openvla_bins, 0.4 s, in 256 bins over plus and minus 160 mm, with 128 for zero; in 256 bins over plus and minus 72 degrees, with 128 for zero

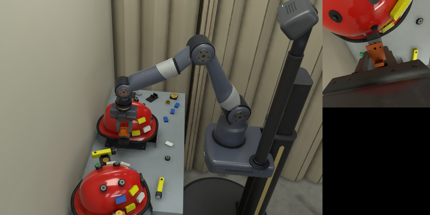R -164 95 1419, -5 79 61, 100 9 -3, 41. Base. Camera 1125, 5 -79 -61

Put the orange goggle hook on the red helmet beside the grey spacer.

127 135 135 128 128 128 72 128 128 128
